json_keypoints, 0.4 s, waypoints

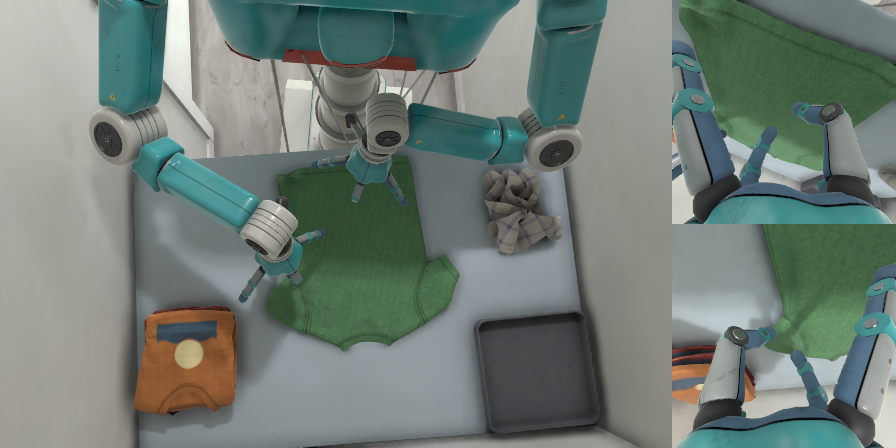R 452 -98 888, 22 3 -97, 68 71 18, 27, tips 0 -21 123, 96 0 109, 0 20 123, -96 0 108. L 284 37 882, 33 -14 -93, -89 27 -36, 28, tips 0 21 123, 96 0 108, 0 -21 123, -92 0 112. Base. Camera 499 6 1932, -13 -1 -99, -7 100 0
{"right": {"points": [425.1, -101.6, 1004.9, 435.7, -114.8, 883.8, 467.7, -81.2, 892.2], "thumb": [0.0, -20.6, 122.9], "index": [95.9, 0.0, 108.6], "middle": [0.0, 20.0, 122.9], "ring": [-96.4, 0.0, 108.3]}, "left": {"points": [244.1, 54.2, 993.8, 262.5, 43.4, 873.3, 305.3, 30.5, 890.5], "thumb": [0.0, 20.8, 122.9], "index": [96.2, 0.0, 108.4], "middle": [0.0, -20.6, 122.8], "ring": [-92.0, 0.0, 112.2]}, "base": [0.0, 0.0, 0.000]}

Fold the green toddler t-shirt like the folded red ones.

{"right": {"points": [472.9, -109.8, 1001.2, 479.2, -127.6, 880.3, 496.0, -83.5, 884.0], "thumb": [0.0, -20.8, 123.0], "index": [95.9, 0.0, 108.3], "middle": [0.0, 20.4, 123.0], "ring": [-97.1, 0.0, 108.6]}, "left": {"points": [255.0, -5.3, 992.4, 260.2, -8.9, 870.1, 294.4, -40.7, 882.0], "thumb": [0.0, 20.9, 123.0], "index": [95.9, 0.0, 108.6], "middle": [0.0, -20.9, 122.9], "ring": [-95.0, 0.0, 109.2]}}
